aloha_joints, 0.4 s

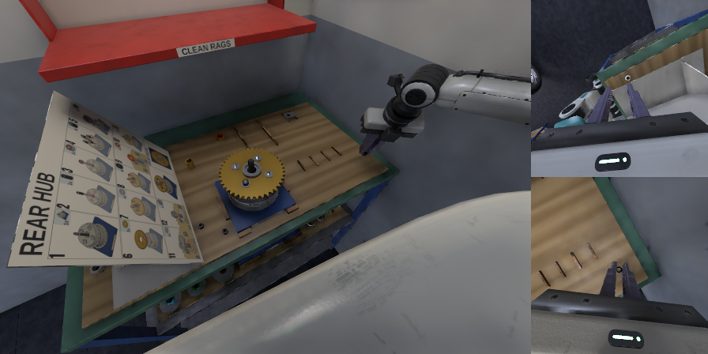R joints 102 89 -112 110 71 -71 -122, 424 -509 66, 26 -17 -95, -55 -84 0, 13. L joints 111 73 -91 112 108 -102 -63, 376 332 224, -3 -10 -99, 97 -25 0, 36. Torso joints 338. Base. Head -24 52. Camera 139 -30 500, 57 -25 -79, -40 -92 0
[1.929, 1.278, -1.589, 1.962, 1.892, -1.784, -1.091, 0.28, 1.788, 1.561, -1.956, 1.922, 1.240, -1.235, -2.127, 0.10, 0.338, 0.000, 0.000, 0.000, -0.415, 0.904]

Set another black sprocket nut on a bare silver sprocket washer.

[1.929, 1.278, -1.589, 1.961, 1.892, -1.784, -1.091, 0.28, 1.817, 1.477, -1.851, 2.062, 1.333, -1.321, -2.266, 0.00, 0.338, 0.000, 0.000, 0.000, -0.413, 0.904]
